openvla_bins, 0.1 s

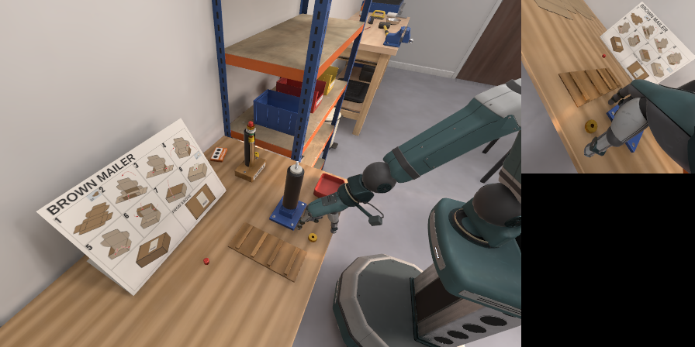R 164 163 698, -4 74 67, -100 -9 4, 60, tips 15 -6 124, 15 95 125, 6 44 74. Base. Camera 1440, 3 -72 -70

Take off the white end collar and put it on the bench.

127 117 119 126 129 130 116 128 130 125 128 124 121 128 128 128 128 128 128
